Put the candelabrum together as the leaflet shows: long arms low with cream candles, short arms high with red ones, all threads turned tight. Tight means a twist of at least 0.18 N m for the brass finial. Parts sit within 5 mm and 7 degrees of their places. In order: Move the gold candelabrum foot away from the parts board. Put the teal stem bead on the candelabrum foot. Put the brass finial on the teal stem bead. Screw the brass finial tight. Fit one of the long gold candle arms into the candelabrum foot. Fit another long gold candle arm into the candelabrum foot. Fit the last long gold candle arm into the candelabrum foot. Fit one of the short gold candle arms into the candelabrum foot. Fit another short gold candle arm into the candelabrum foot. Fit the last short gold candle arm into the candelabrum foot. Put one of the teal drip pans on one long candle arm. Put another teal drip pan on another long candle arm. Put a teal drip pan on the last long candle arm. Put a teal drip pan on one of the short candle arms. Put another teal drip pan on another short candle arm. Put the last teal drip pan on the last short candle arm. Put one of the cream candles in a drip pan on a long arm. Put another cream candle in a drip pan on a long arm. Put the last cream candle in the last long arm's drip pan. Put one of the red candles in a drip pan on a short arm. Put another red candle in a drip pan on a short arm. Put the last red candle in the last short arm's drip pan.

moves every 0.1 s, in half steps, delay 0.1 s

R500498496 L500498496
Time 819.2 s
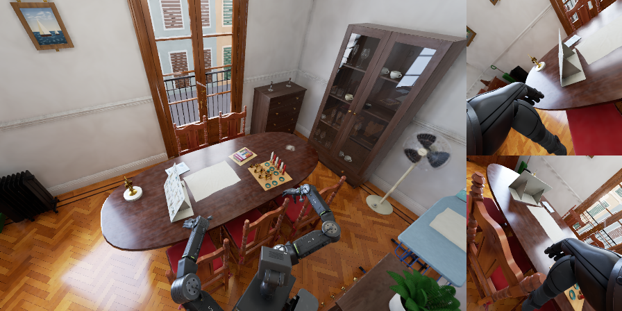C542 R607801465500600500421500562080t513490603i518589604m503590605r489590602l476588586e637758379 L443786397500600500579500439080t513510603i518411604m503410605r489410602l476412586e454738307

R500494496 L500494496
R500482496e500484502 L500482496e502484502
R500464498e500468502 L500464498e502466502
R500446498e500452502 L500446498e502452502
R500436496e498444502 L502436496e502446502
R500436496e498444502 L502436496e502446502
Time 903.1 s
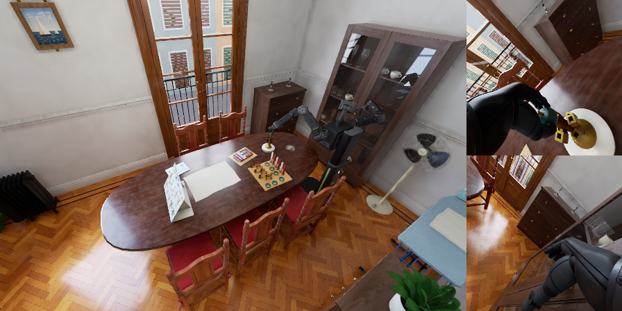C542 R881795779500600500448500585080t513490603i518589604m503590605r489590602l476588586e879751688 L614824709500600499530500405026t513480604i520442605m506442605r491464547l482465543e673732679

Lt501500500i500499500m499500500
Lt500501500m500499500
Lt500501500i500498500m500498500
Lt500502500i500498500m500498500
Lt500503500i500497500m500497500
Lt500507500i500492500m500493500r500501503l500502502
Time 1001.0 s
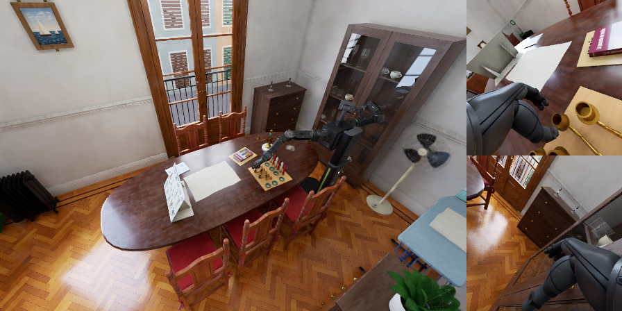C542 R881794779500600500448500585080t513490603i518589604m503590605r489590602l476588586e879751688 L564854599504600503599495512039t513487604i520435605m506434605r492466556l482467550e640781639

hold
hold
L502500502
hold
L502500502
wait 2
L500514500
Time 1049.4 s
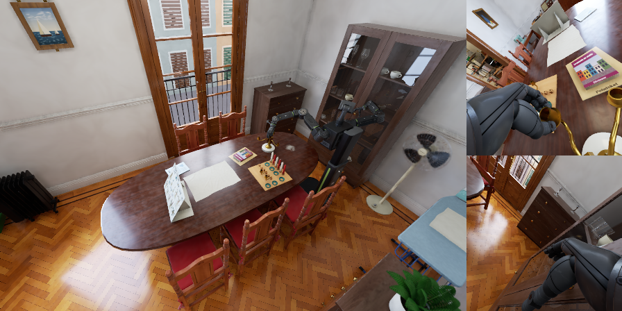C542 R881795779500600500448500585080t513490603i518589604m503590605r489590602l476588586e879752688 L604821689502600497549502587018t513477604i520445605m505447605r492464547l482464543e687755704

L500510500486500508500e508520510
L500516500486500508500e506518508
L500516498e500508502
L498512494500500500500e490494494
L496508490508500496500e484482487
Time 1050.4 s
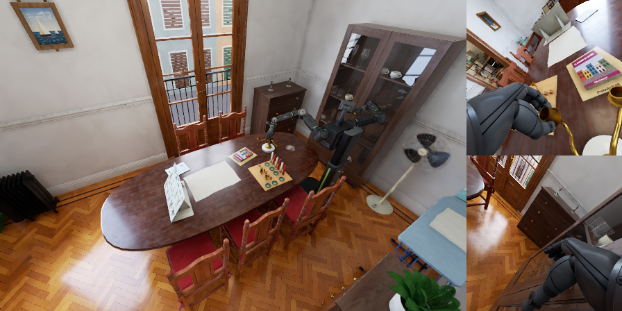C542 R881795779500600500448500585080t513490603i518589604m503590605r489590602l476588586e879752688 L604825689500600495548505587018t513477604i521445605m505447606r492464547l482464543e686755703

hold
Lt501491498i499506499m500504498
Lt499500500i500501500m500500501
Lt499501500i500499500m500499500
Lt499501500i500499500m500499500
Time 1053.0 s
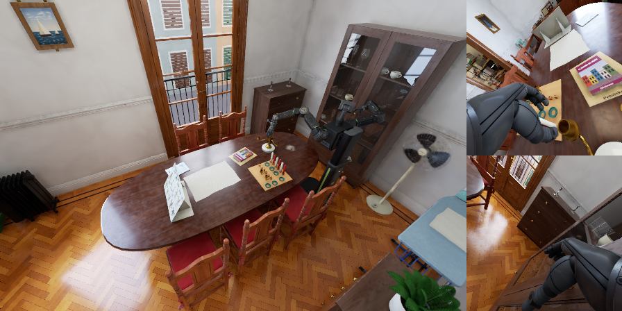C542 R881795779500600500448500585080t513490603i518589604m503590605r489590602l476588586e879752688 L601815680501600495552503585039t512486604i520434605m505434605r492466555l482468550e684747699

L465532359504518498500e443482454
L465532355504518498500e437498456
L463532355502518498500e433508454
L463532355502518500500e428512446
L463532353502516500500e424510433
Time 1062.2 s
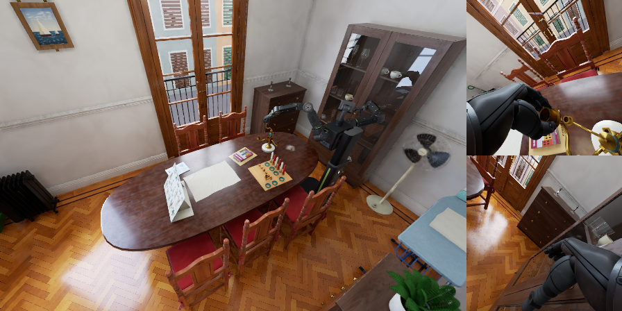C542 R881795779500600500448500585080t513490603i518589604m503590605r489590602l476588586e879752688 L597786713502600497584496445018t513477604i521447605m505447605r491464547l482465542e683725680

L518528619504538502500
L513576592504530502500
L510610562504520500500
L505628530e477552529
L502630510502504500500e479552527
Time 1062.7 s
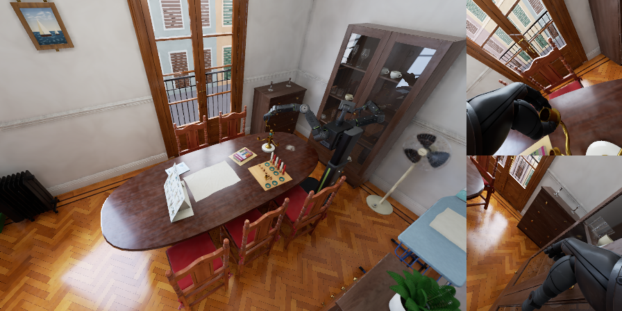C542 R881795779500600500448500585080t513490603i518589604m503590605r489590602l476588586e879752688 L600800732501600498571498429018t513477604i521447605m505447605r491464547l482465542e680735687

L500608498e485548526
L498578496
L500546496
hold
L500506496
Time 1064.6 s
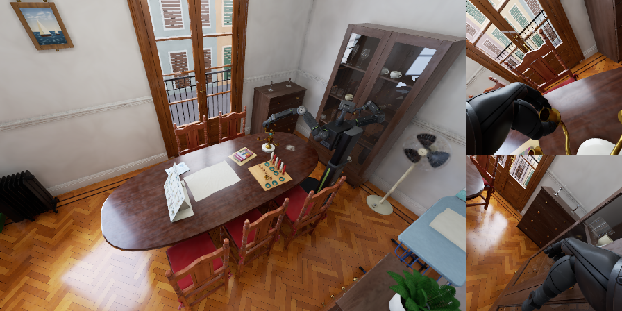C542 R881795779500600500448500585080t513490603i518589604m503590605r489590602l476588586e879752688 L601818729500600499570499429018t513477604i521447605m505447605r491464547l482465542e678740690

hold
L500500496
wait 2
L498500496
L498502496502500498500
L498506496
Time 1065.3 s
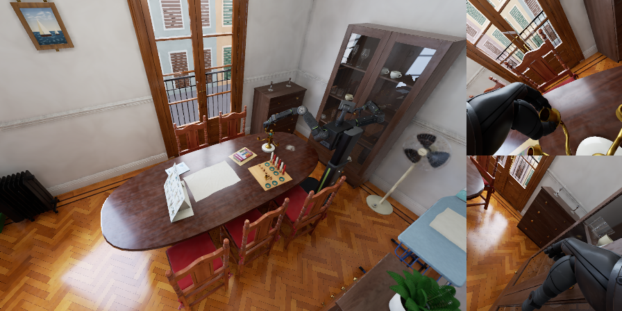C542 R881795779500600500448500585080t513490603i518589604m503590605r489590602l476588586e879752688 L601818728500600500570499428018t513477604i521447605m505447605r491464547l482465542e678740690

L500510496
L500514496504500502500t501482495i498510497
L502514494506500504500e496498496
hold
hold
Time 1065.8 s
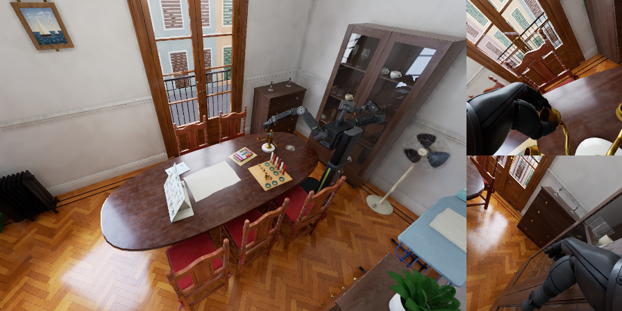C542 R881795779500600500448500585080t513490603i518589604m503590605r489590602l476588586e879752688 L601821728499600502570502428018t512478604i520447605m505447605r491464547l482465542e677740689

hold
hold
L500506498508500504500e496498494
L500510494514498508500e494494490
L500514494514498508500e494496492
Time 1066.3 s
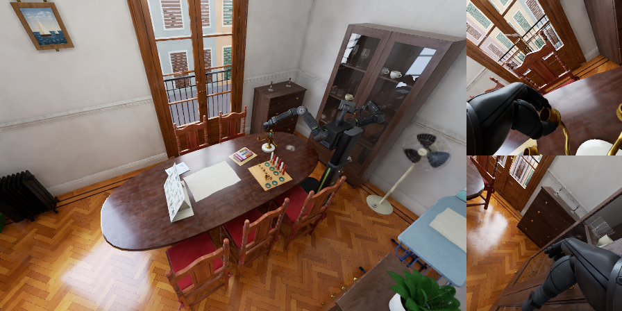C542 R881795779500600500448500585080t513490603i518589604m503590605r489590602l476588586e879752688 L602822728497600506570506429018t512478604i520447605m505447605r491464547l482465542e676739688

L500514494508498506500e496504500
L498514500500500500500e500514510
L496510504492500496500
L496506502
L498504498494500496500
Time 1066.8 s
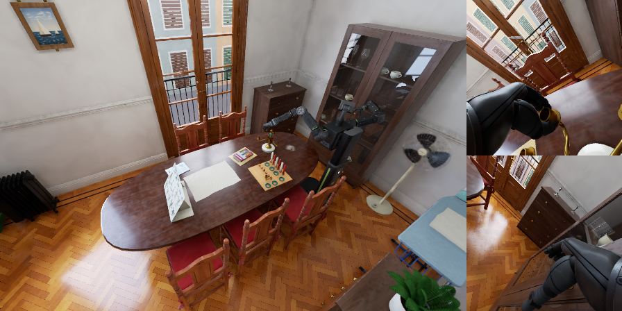C542 R881795779500600500448500585080t513490603i518589604m503590605r489590602l476588586e879752688 L601824728497600506570506429018t512477604i521446606m505447606r491464547l482465542e676741690

hold
L500500496500500500500
hold
hold
hold
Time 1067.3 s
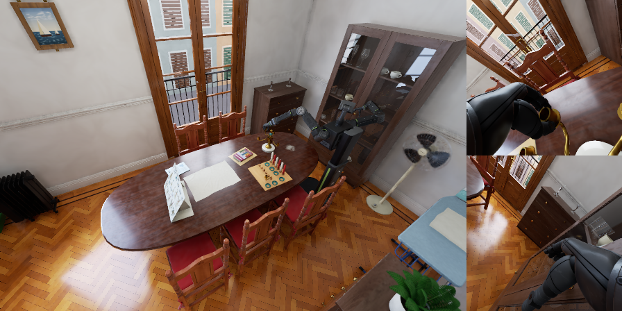C542 R881795779500600500448500585080t513490603i518589604m503590605r489590602l476588586e879752688 L601824728497600505570505429018t512477604i521446606m505447606r491464547l482465542e677742690

Lt501491498i499506499m500504499
Lt501500500i500501500m500501500
Lt500501500i500499500m500499500
Lt500502500i500499499m500499499
Lt500502500i500498499m500498499
Lt500503500i500498500m500498500
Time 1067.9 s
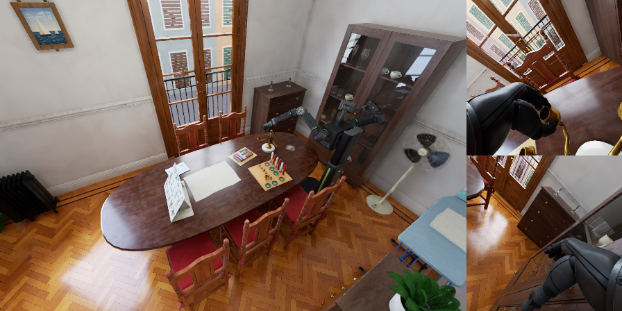C542 R881795779500600500448500585080t513490603i518589604m503590605r489590602l476588586e879752688 L601825728497600505570505429023t513479604i521443605m505444606r491464547l482465542e676742690

Lt500508500i499491500m500491500r500500502l500501503
Lt500506500r500501503
Lr500502504l501502505
Li500499500r500501505l500501502
Lr500500503l500500501
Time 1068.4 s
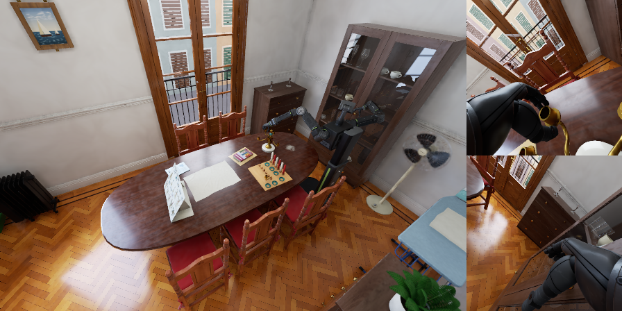C542 R881795779500600500448500585080t513490603i518589604m503590605r489590602l476588586e879752688 L601825728497600505570506429038t513486604i520435605m505435606r492466552l482467547e676742690

Lr500499503l500500501
L498486498r500500502
L498462498
L500444498l500500501
L500438496r500500501l500500501
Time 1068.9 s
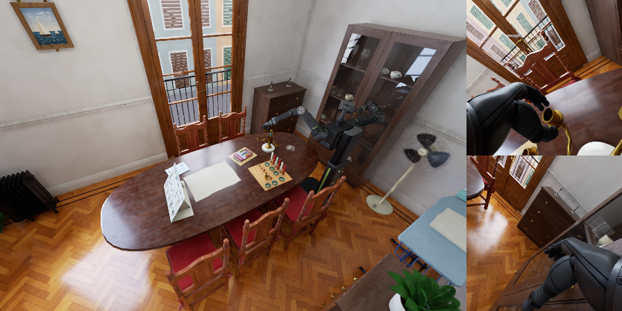C542 R881795779500600500448500585080t513490603i518589604m503590605r489590602l476588586e879752688 L601820728497600505570506429038t513486604i520435606m505435606r492466555l482467548e678740690

L500450496l500500501
Ll501500501
L498488496
hold
Ll500500501
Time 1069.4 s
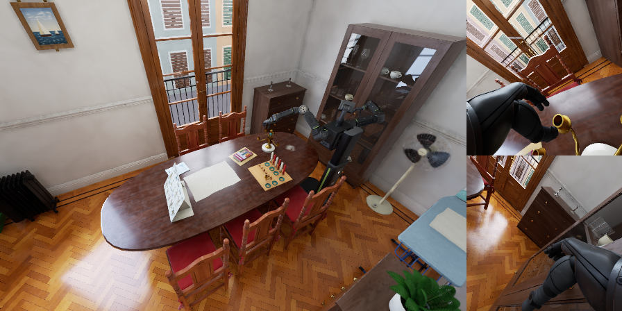C542 R881795779500600500448500585080t513490603i518589604m503590605r489590602l476588586e879752688 L601813728497600505570506429038t513486604i520435606m505435606r492466556l482467549e681738691

hold
L500496496t500501500i500499500m500499500
L500478492500498500500e504488494
L499462480500494500500e508474486
L496466444500480500500e513466480
L491486406498466498500e511466478
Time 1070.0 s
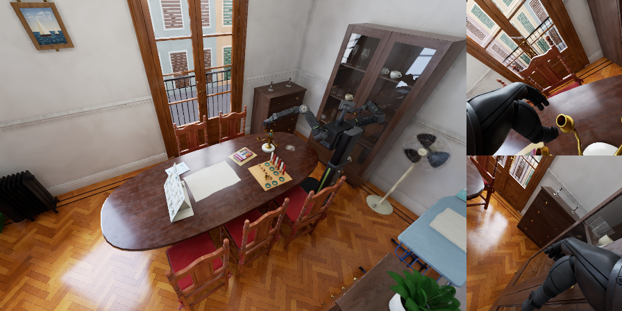C542 R881795779500600500448500585080t513490603i518589604m503590605r489590602l476588586e879752688 L601809725497600505573506432039t513487604i520435606m505434606r492466556l482467550e682734689

L488508378498456498500
L486522363498450498500
L489530358496448498500
L489532356496448498500e489486476
L489532356496448498500e481490473
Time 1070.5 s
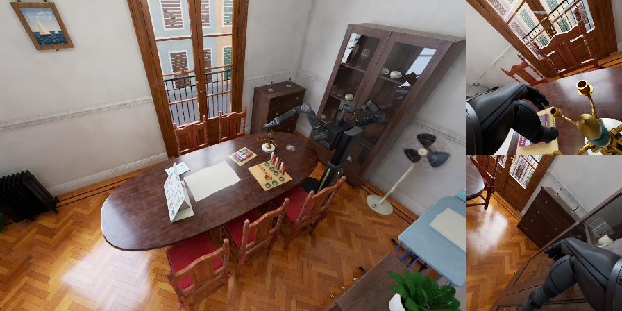C542 R881795779500600500448500585080t513490603i518589604m503590605r489590602l476588586e879752688 L598813698497600503592504461040t513487604i520435606m505434606r492466556l482467550e682729683

L489532356496448498500e475496473
L489534354496448498500e471502477
L489536354496448498500e467508477
L489536354498448498500
L489534354498446498500
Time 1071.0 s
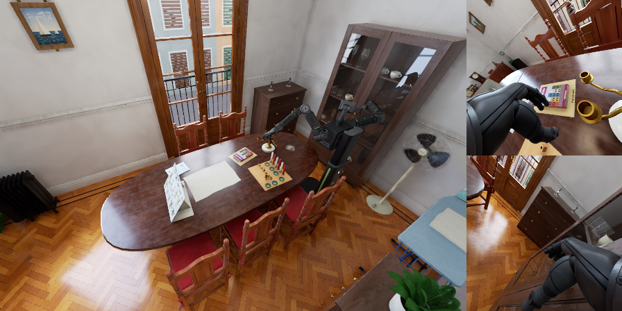C542 R881795779500600500448500585080t513490603i518589604m503590605r489590602l476588586e879752688 L596820669498600500600502497040t513487604i520435606m505434606r492466556l482467550e675729678

L487534353498446498500
L487534355498446496500e451524470
L487534355498448496500e447528466
L489534356498448496500e445534464
L489532356498448498500
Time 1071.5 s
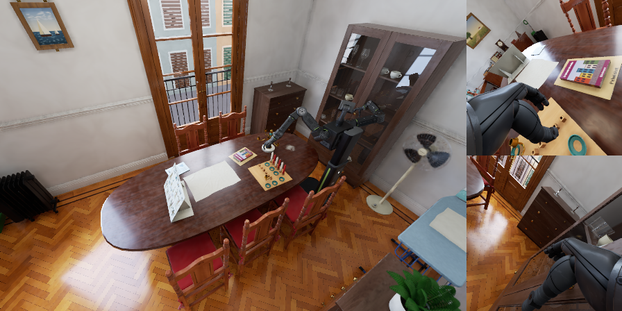C542 R881795779500600500448500585080t513490603i518589604m503590605r489590602l476588586e879752688 L593827639501600500594499535040t513487604i520435606m505434606r492466556l482467550e665734671

L489532356498448498500
L487532355498448498500
L487532355498448498500
L487532355498448498500
L489532356498448498500e443600462
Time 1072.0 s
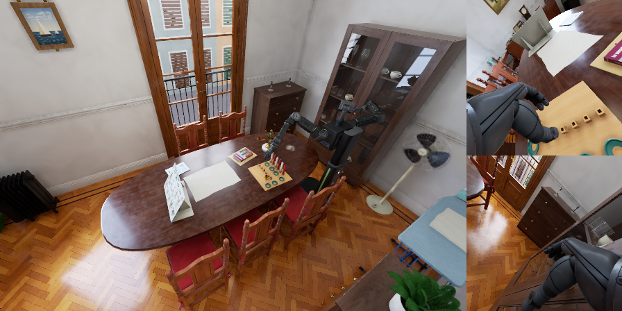C542 R881795779500600500448500585080t513490603i518589604m503590605r489590602l476588586e879752688 L591834609504600500574497567040t513487604i520435606m505434606r492466556l482467550e652751667

L489532356500448498500
L489532356500448500500
L490538364500450500500
L492544380500456500500
L495548416498470500500
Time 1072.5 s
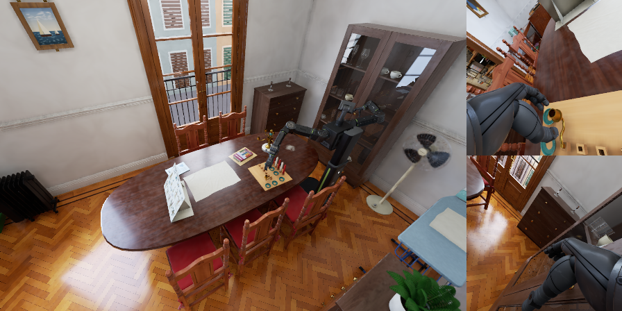C542 R881794779500600500448500585080t513490603i518589604m503590605r489590602l476588586e879752688 L588841581505600502546496589040t513487604i520435606m505434606r492466556l482467550e642772654

L498546452498484500500
L499532480
hold
hold
hold
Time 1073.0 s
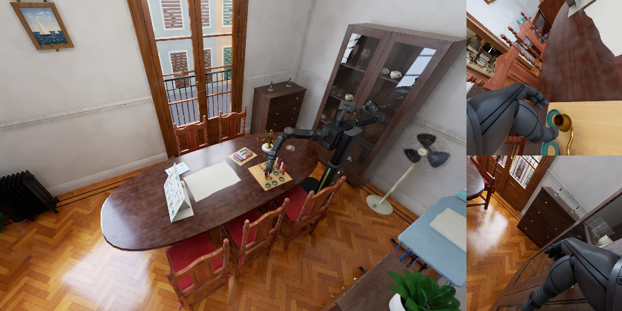C542 R881795779500600500448500585080t513490603i518589604m503590605r489590602l476588586e879752688 L588848575505600502539496592040t513487604i520435606m505434606r492466556l482467550e641779649

hold
hold
L500500500
L502500502
hold
L502500502
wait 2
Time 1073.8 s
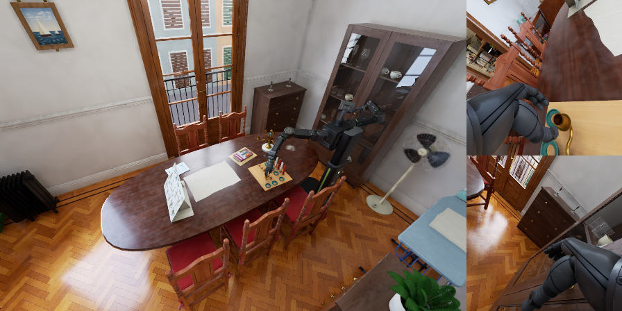C542 R881794779500600500448500585080t513490603i518589604m503590605r489590602l476588586e879752688 L588848575505600502539496592040t513487604i520435606m505434606r492466556l482467550e641779649

hold
L500516498502498500500e498502490
L500532498
L500544498
L500548498500498500500
L500544498
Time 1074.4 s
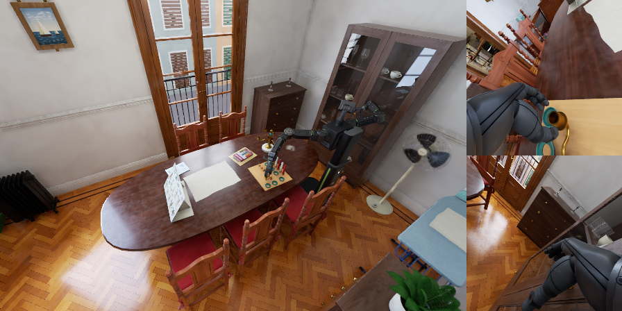C542 R881794779500600500448500585080t513490603i518589604m503590605r489590602l476588586e879752688 L588854575505600503538496592040t513487604i520435606m505434606r492466556l482467550e641782648

L500538498
L500524498
hold
hold
hold
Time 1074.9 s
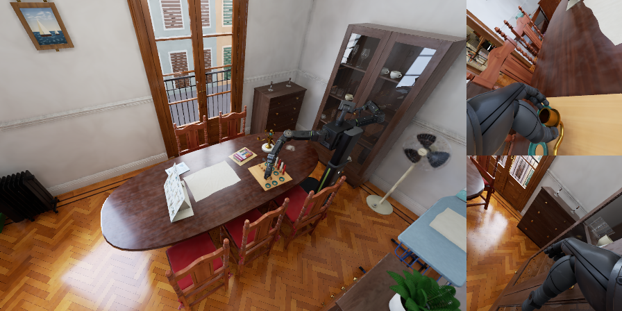C542 R881794779500600500448500585080t513490603i518589604m503590605r489590602l476588586e879752688 L588859575505600502538496593039t513487604i520435606m505434606r492466556l482467550e641786647

Lt500497500i500503500m500503500
Lt500495500i500506500m500506500
Lt500495500
Lt500496500i500506500m500506500
Lt500496500i500506500m500506500
Lt500496500i500506500m500506500
Lt500496500i500506500m500506500
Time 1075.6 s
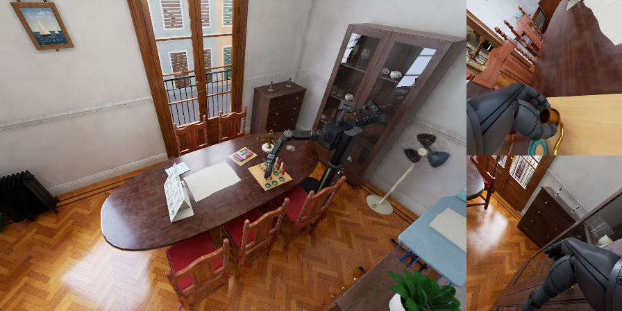C542 R881794779500600500448500585080t513490603i518589604m503590605r489590602l476588586e879751688 L588859575505600502538496593024t513480604i520444606m505443606r492466556l482467550e641786647

Lt500496500i500506500m500506500
Lt500497499i499503499m500502499
L502500500t501490497i498505498m500504497r500500498l500500499
Lt501483495i498508497m500507496l500500498
Lt501481495i498509497r500500497l501500498
Lt501482495i499510497m500509497l501500498
Lr500500498l501500498
